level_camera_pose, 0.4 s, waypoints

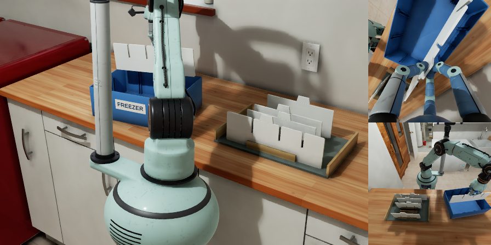R -117 606 1839, -3 100 -4, 43 4 90, 1, tips 0 -11 147, 5 5 145, -6 4 146. Base. Camera 882, -1 46 89, 100 2 0
R471651710497600496543504590001t500500500i500500500m500500500 B500500500

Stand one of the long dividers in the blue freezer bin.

R469653709496600497542504591006t500517490i483488487m518488486
